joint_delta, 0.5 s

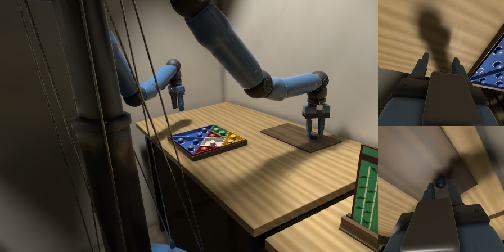R joints 27 34 55 0 -89 -54, 573 -465 37, 0 0 -100, 45 -89 0, 35. L joints 0 19 93 0 -112 -26, 542 219 108, 0 0 -100, -43 -90 0, 60. Torso joints 716. Base. Camera -586 -640 485, 77 55 -33, 55 -83 -9

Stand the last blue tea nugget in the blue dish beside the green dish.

R500503482500515500488 B500500500
